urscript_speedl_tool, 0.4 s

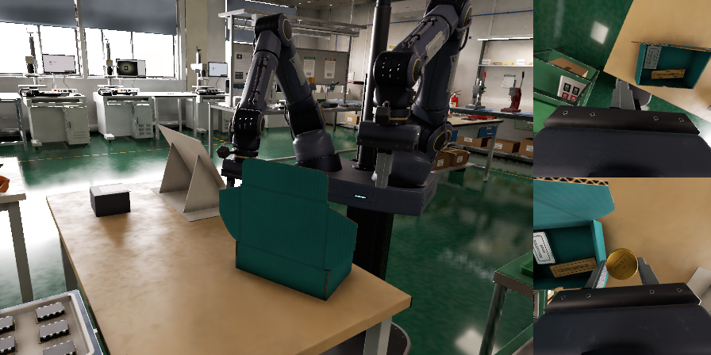R -61 357 960, -9 99 -15, -86 0 52, 55. L 247 215 748, -1 100 0, -84 -1 54, 0. Base. Camera 1290, 1 28 96, 100 -4 0

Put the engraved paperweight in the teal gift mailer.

speedl(in_tool([0.054, -0.212, 0.030, 0.00, 0.00, 0.03]), a=5) # right
rq_move(151) # right
speedl(in_tool([0.000, -0.001, 0.000, 0.00, 0.00, 0.00]), a=5) # left
rq_move(255) # left
set_base([0.000, 0.000, 0.000])
